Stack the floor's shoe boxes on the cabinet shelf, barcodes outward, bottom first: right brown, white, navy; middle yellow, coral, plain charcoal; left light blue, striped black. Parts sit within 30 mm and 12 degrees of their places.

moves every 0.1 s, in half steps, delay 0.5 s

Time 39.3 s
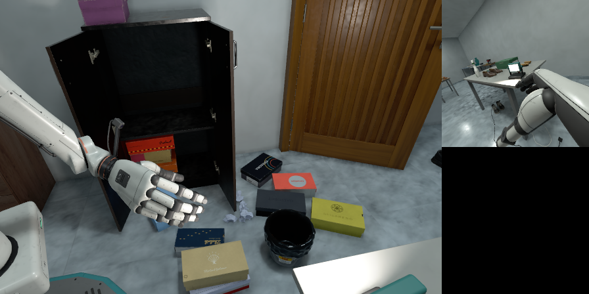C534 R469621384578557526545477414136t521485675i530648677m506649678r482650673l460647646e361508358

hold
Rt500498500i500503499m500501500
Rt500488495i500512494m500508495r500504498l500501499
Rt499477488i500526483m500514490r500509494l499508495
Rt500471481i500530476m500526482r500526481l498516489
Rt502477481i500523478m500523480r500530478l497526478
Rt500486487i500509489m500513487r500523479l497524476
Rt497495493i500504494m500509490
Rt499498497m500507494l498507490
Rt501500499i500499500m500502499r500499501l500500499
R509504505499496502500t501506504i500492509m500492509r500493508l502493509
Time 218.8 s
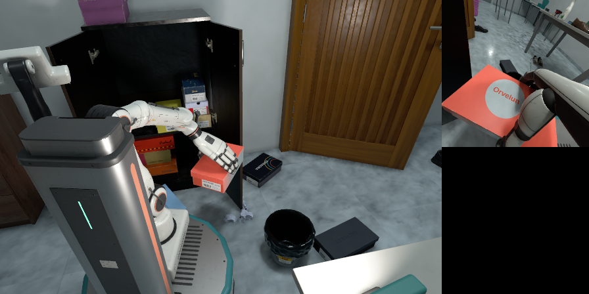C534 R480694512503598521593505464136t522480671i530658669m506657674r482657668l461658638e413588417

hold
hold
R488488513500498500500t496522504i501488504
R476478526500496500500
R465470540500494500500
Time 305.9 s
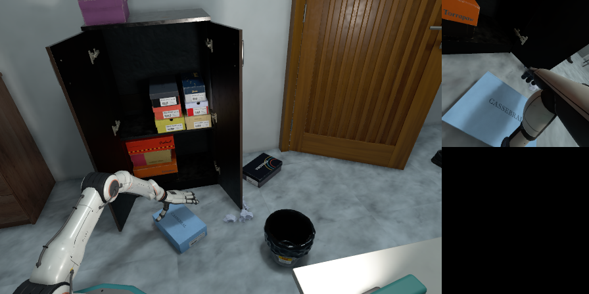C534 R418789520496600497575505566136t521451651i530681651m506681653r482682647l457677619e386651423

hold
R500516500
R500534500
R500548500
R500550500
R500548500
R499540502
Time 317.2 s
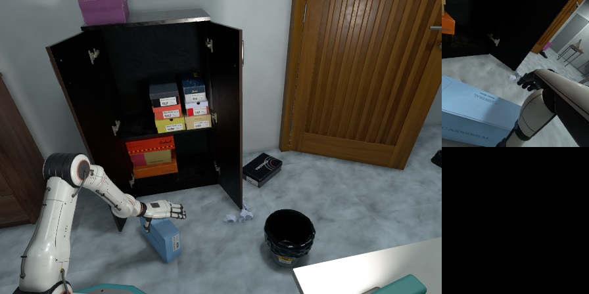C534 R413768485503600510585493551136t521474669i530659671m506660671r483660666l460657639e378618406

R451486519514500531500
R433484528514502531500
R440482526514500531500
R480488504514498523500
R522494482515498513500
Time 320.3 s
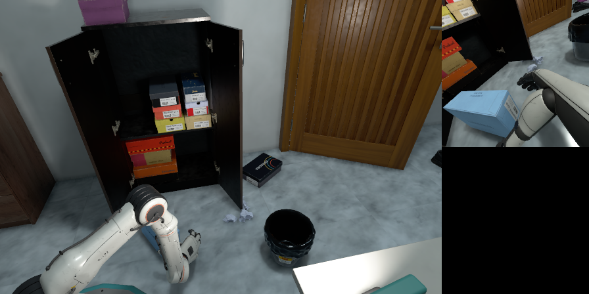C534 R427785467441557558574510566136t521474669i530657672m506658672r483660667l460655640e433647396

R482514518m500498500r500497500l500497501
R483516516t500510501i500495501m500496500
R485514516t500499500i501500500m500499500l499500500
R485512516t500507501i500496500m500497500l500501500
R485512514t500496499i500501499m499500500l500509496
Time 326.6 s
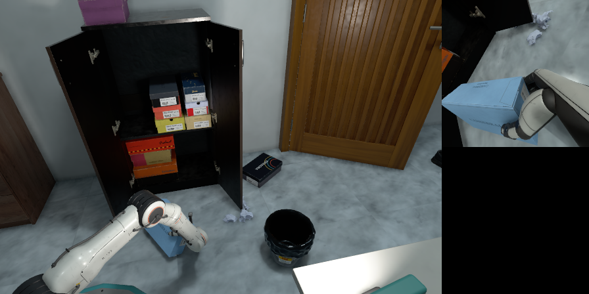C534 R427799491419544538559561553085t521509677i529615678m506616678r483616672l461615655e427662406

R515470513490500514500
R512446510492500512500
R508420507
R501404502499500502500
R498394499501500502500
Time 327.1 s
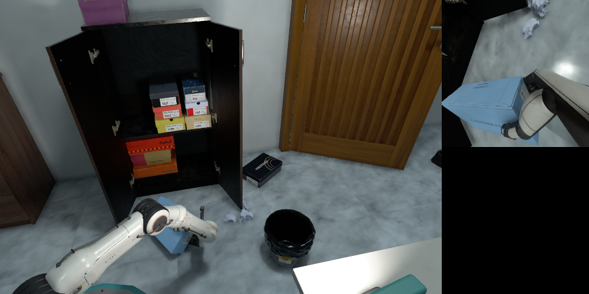C534 R431799495413537532548576543085t521509677i529615678m506616678r483616672l461615655e429671406

R492392498501500504500
R484394491498504508500
R471396485495508511500
R462400480493514517500
R456402479490516520500
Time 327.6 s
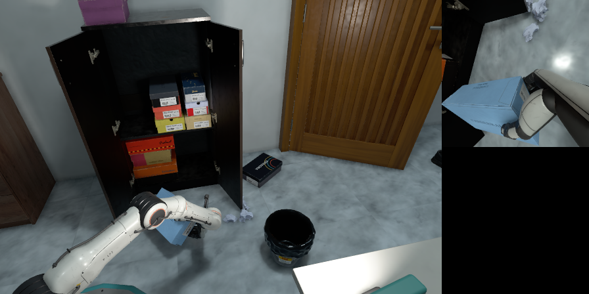C534 R433781497411534531544582537085t521509677i529615678m506616678r483616672l461615655e429663405

R457402477490518520500
R457404477492518521500
R457404477493518523500
R457402477493518523500
R457402477494518521500
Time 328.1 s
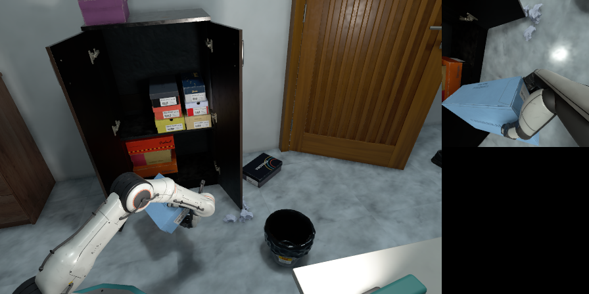C534 R427753493412529538541587528085t521509677i529615678m506616678r483616672l461615655e423637400

R457402477494518521500
R457404475495516524500
R457404475497518524500
R461408476498518522500
R463412476498516520500t499534497i501480498r499496500l501499500
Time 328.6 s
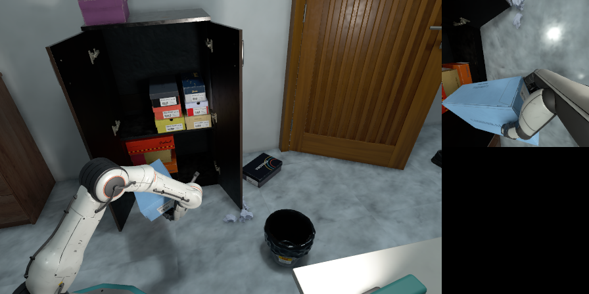C534 R416727488417519553529595511085t521509677i529615678m506616678r483616672l461615655e412614389

R469424478501512519500
R472436481501510517500
R479452487502508513500
R486464492503506509500
R493480496
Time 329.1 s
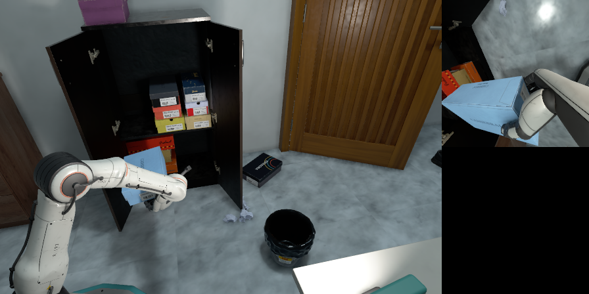C534 R406702482427508567512599501085t521509677i529615678m506616678r483616672l461615655e399598373

R497490497
hold
hold
R500496500503500503500
hold
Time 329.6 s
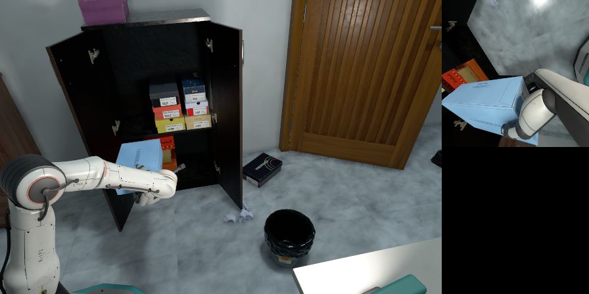C534 R401688479433502574501600499085t521509677i530615678m506616678r482616672l461615655e390592362

hold
B501500500
B509502502
B523504506
B539508510
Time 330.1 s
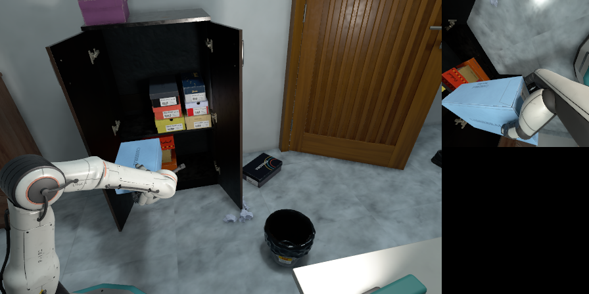C534 R400687479433500574500600499085t521509677i530615678m506616678r482616672l461615655e390591362

B549510512
B552511513
B549510513
B542508511
R499496498504500501500 B528505507
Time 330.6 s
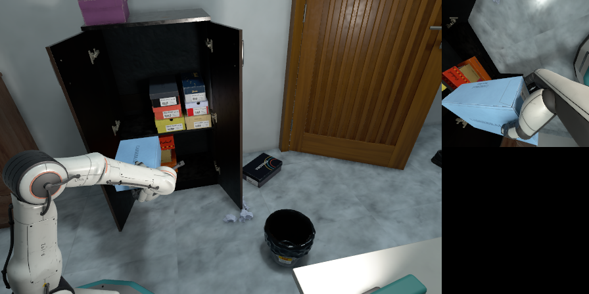C534 R398687485432500573500600500085t521509677i530615678m506616678r482616672l461615655e389591367

R501496496 B512502503
hold
hold
hold
hold
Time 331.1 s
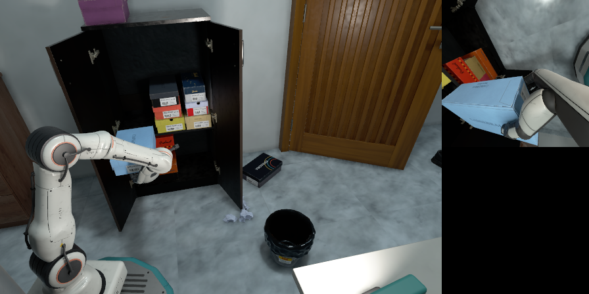C534 R388688513428500570500600500085t521509677i530615678m506616678r482616672l461615655e384591394

hold
hold
R492496519t498534497r501495500l499499500
R486494540
R478494558502502501500
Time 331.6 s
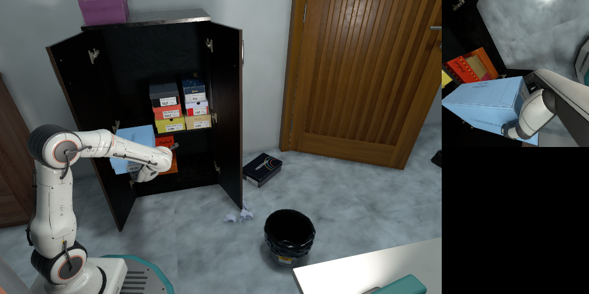C534 R388688514428500570500600500085t521509677i530615678m506616678r482616672l461615655e384591397

R477492568
R477494577l500498500
R480496580
R482498582502502501500
R484498583
R486500581l501498500
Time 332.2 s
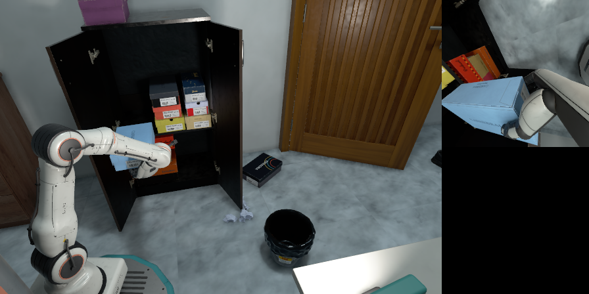C534 R385687522428500570500600500085t521509677i530615678m506616678r482616673l460615655e384593401

R486500583
R486498583
R486498583
R486500583
R486500581
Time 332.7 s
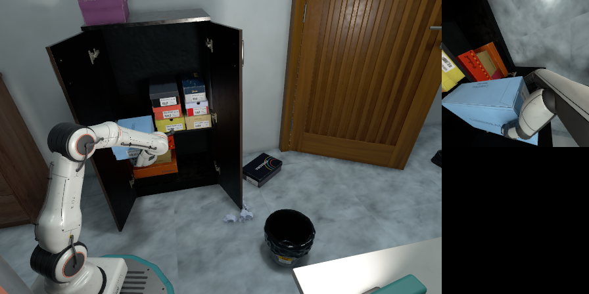C534 R379687544429500570500600500085t521509677i530615678m506616678r482616673l460614655e386599415

R486498581
R487498578
R488498567
R492500556
R494504540
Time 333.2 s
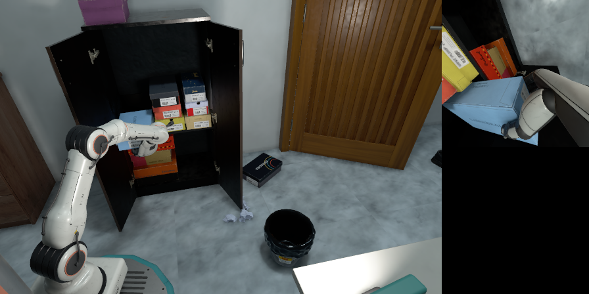C534 R375688567429501570500600499085t521509677i530615678m506616678r482616673l460614655e387610430

R494508525
R498510512
R501512504
R502516501
R500516500500500500500t499526498i500485498m500492498r500497500l501498500
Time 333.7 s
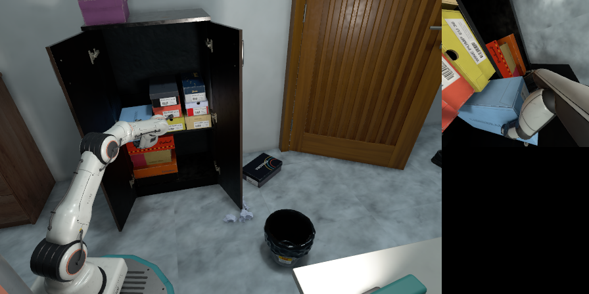C534 R371689587429501570500600499085t521509677i530615678m506616678r482616673l460614655e387625443

R501510498t499509500i500495500m500497500r500499500l500499500
Rt500499500i500501500m500501500r500501500l500501500
Rt500499500i500502500m500501500l500502500
Rt500499500i500502500m500502500r500502500l500503500
Rt500498500i500502500m500502500r500502500l500503500
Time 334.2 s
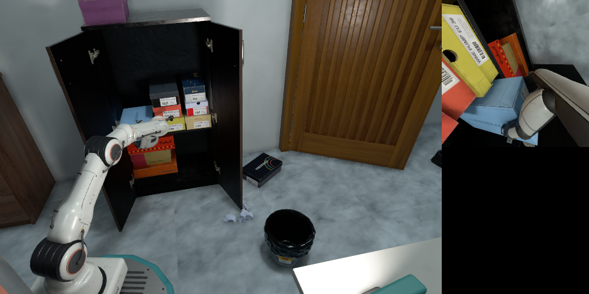C534 R370694590429500570500600500085t521509677i530615678m506616678r482616673l460614655e387629446

Rt500495500i500506500m500507500r500507500l500507500
Rt500491500i500515500m500513500r500513500l500515498
Rt500489500i500516500m500515500r500516500l500518496
Rt500494500
Rt501500500i500503500
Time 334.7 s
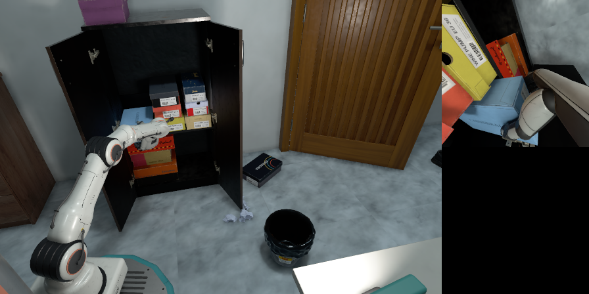C534 R370695590429500570500600499090t521507677i530618678m506618678r482618673l460616655e387630446

Rt500502500
hold
hold
hold
hold
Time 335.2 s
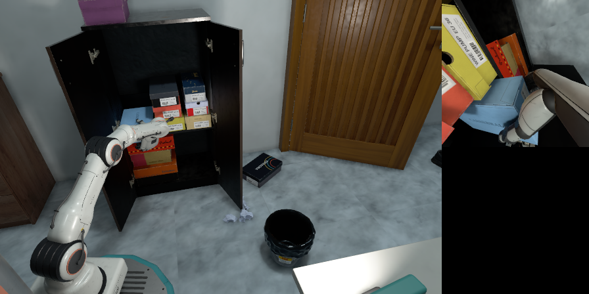C534 R370695590429501570500600499119t521495677i530636678m506635678r482636673l460637651e387630446

hold
R499496498
hold
R501498498
hold
R501498496
R504496478
R508496459
R510494445
R508494440
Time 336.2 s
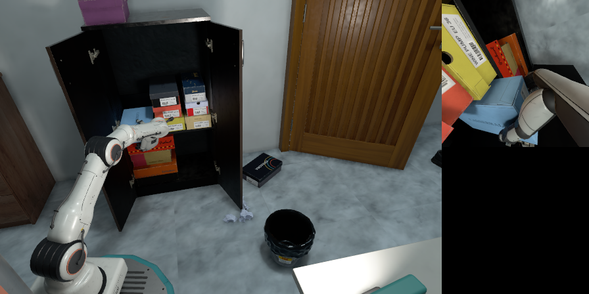C534 R370695590429501570500600499117t521497677i530636678m506636678r482637673l460637651e387630446

R507488442
R503478449
R491454466
R479434485
R476434495
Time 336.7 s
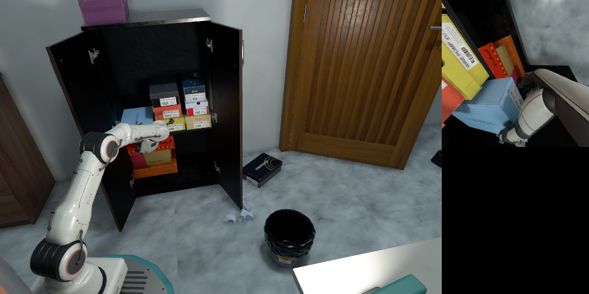C534 R372695581429500571500600500117t521497677i530636678m506636678r482637673l460637651e387623441

R479446500
R484460510
R488476519
R490490526
R493496529
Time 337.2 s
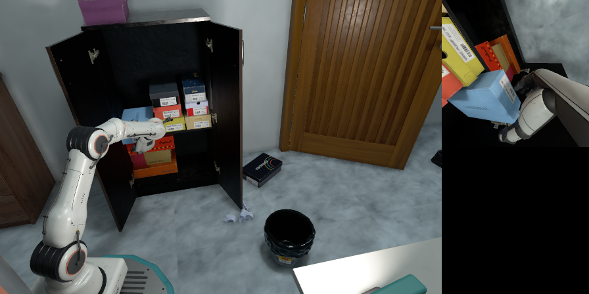C534 R370684571429501571500600500117t521497677i530636678m506636678r482637673l460637651e385611431

R495496530
R496496528
R496498528
R494498527i500499499
R494498527
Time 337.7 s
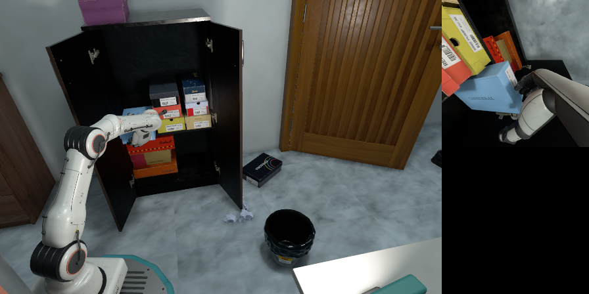C534 R367677576429501570500600499118t521497677i530636678m506636678r482637673l460637651e383611431

R494498527i500499500
R495496530i500499500
R495496530
R496498528
R495498524
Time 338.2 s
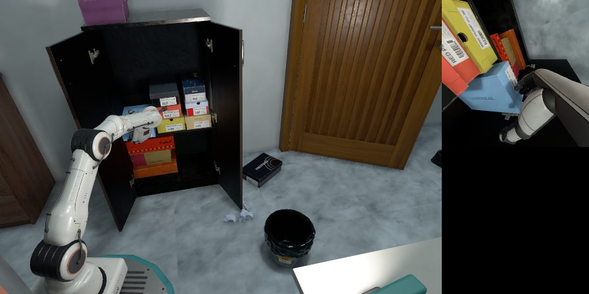C534 R365677584429501570500600499117t521497677i530636678m506636678r482637673l460637651e383617437

R498498514i500499501
R499496502
R503494482
R506492464
R511488449i500501500
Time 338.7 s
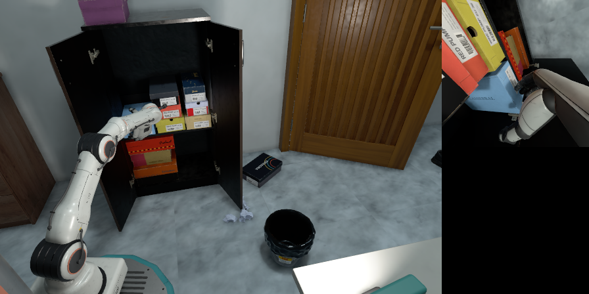C534 R364677592429501570500600499117t521497677i530635677m506636678r482637673l460637651e383624443

R512486439
R512486433
R510486432
R509488440
R509490448
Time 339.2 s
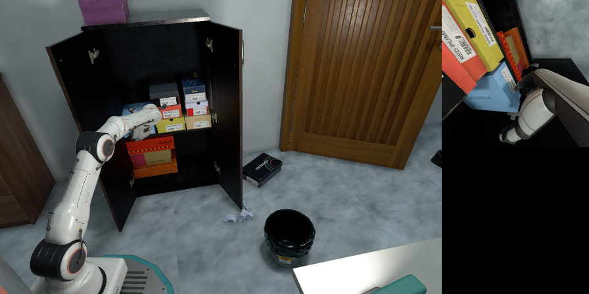C534 R364676588429500570500600500117t521497677i530635678m506636678r482637673l460637651e383622442

R507492462
R504492474
R502496486
R502498492
hold
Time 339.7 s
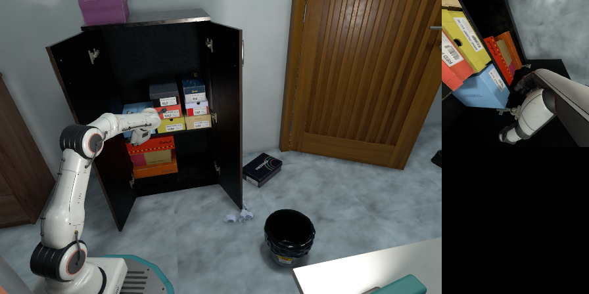C534 R368673571429500571500600500117t521497677i530636678m506636678r482637673l460637651e383608428

hold
hold
R509498484498502499500t500494500i500506500m500506500r500506500l500505498
R520498468496504499500t500497500i500503500m500503500r500503500l500503499
R531496453496504499500t500493500i500507500m500507500r500507500l500505497
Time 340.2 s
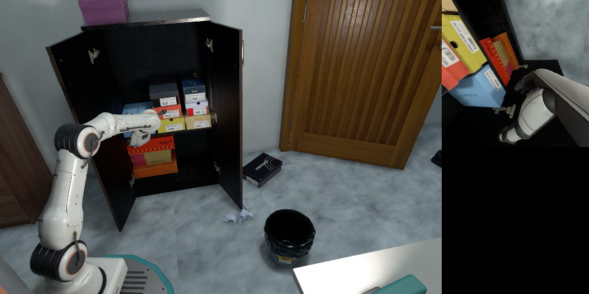C534 R369672566429501570500600499117t521497677i530636678m506636678r482637673l460637651e383604424

R536498444494506498500t500490498i500510498m500511499r500510499l500508495
R537500438494506498500t500485495i500513495m500515496r500515496l501510494
R533502437494506498500t500484492i500514492m500515493r500512494l500514491
R529504444494506498500t500483490i500515490m500515490r500513491l500516488
R523502452494504498500t502482489i500519485m500517487r500515489l499515488
R517502463494502498500t499484488i500519484m500518485r500517486l498514487
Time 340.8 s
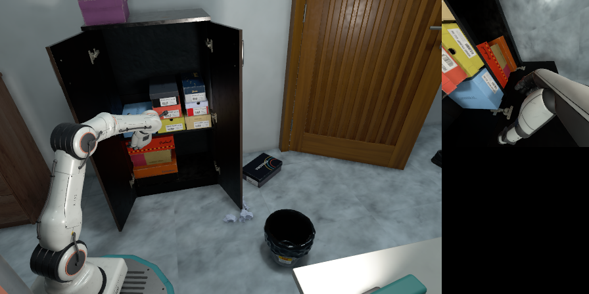C534 R373672560431503572501600497128t521492677i530642678m506641678r482642673l460641649e383601419

R512500474t500484487i500518484m500516485r500517485l496514485
R506500485t499489489i500511488l497509490
R502498492500500500500t500493493i500507492m500507493r500509491l498506493
Rm500504496r500506494l499504495
hold
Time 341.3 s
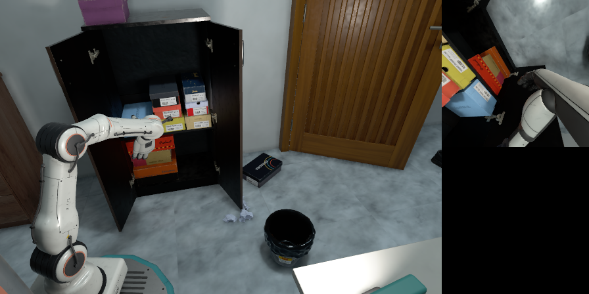C534 R382673545435507576502600492136t522466665i530664666m506666666r482665662l460664633e382595407

hold
hold
B502498494
B506495482
B511491469
